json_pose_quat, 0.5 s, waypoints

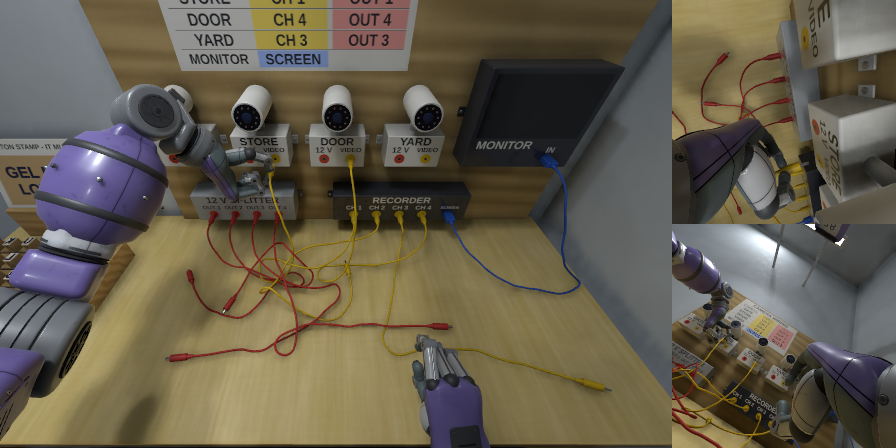R 355 -119 101, 94 8 -34, 34 3 94, 12, tips 17 28 107, 17 67 108, 6 43 74, -10 40 66. L 645 118 215, 41 -88 -26, 5 -26 96, 1, tips 18 -34 107, 19 -55 109, 6 -45 63, -10 -43 55. Base. Head 0 43. Camera 177 0 515, 74 0 -68, 0 -100 0
{"right": {"position": [0.355, -0.119, 0.101], "rotation": [0.387, 0.553, 0.604, 0.424], "gripper": 0.012, "thumb": [0.017, 0.028, 0.107], "index": [0.017, 0.067, 0.108], "middle": [0.006, 0.043, 0.074], "ring": [-0.010, 0.040, 0.066]}, "left": {"position": [0.645, 0.118, 0.215], "rotation": [0.591, 0.779, 0.147, 0.150], "gripper": 0.001, "thumb": [0.018, -0.034, 0.107], "index": [0.019, -0.055, 0.109], "middle": [0.006, -0.045, 0.063], "ring": [-0.010, -0.043, 0.055]}, "base": [0.000, 0.000, 0.000], "head": [-0.001, 0.742]}

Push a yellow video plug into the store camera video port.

{"right": {"gripper": 0.013, "ring": [-0.010, 0.040, 0.065]}, "left": {"position": [0.657, 0.117, 0.216], "rotation": [0.591, 0.780, 0.144, 0.147], "gripper": 0.000, "thumb": [0.020, -0.050, 0.098], "index": [0.022, -0.040, 0.099], "middle": [0.006, -0.044, 0.063]}}
